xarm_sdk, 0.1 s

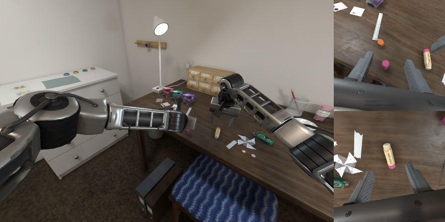R 605 -301 96, 22 -13 -97, 50 87 0, 60. L 615 -144 105, 72 -42 -55, -50 -87 0, 60. Camera 129 -8 470, 84 -8 -53, -9 -100 0
right.set_servo_cartesian([604.5, -301.1, 96.2, -179.9, 14.9, 150.1])
right.set_gripper_position(463)
left.set_servo_cartesian([614.7, -143.7, 104.8, 179.8, -56.6, -29.7])
left.set_gripper_position(463)

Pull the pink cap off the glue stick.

finish()
